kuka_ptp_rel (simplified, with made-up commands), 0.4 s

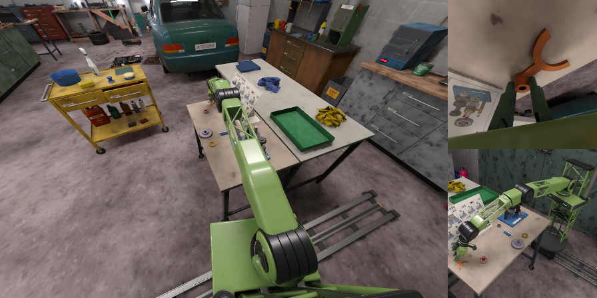R joints -7 79 32 -12 47 28, 1282 122 12, 41 -10 -91, 24 97 0, 25. Torso joints 676. Base. Camera 17 186 793, 64 -7 -76, -11 -99 0

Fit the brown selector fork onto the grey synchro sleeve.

PTP_REL {A1 0.12, A2 -1.76, A3 1.50, A4 0.56, A5 0.62, A6 -1.04}
GRIP(13.4)
